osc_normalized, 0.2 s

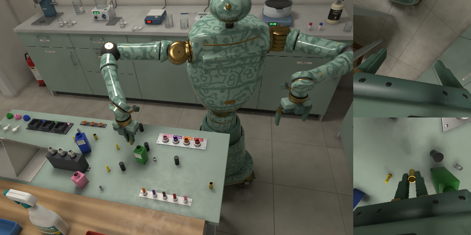R 317 -528 80, 0 -1 -100, 46 89 -1, 15. L 399 198 133, 0 0 -100, 0 100 0, 110. Base. Camera 1125 -323 952, -72 2 -69, 12 99 -9

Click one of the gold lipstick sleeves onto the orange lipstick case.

[0.015, 0.273, 0.084, -0.002, 0.001, 0.035, 0.86, 0.000, 0.000, 0.000, 0.000, 0.000, 0.000, -1.00, 0.000, 0.000, 0.000]
